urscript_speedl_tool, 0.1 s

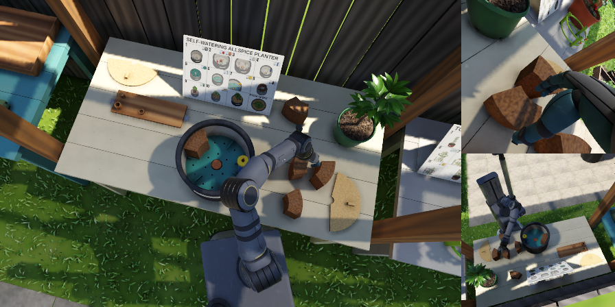R 287 1233 335, -23 97 7, 93 24 -29, 73, tips 13 -3 104, 20 81 105, 5 82 106. Base. Camera 1395, 0 96 28, 100 0 0

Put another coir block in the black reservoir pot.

speedl(in_tool([-0.003, 0.024, 0.100, 0.00, 0.00, 0.00]), a=5)
rq_move(24)
set_thumb([0.000, 0.000, 0.000])
set_index([0.000, 0.000, 0.000])
set_middle([0.000, 0.000, 0.000])
set_base([0.000, 0.000, 0.00])
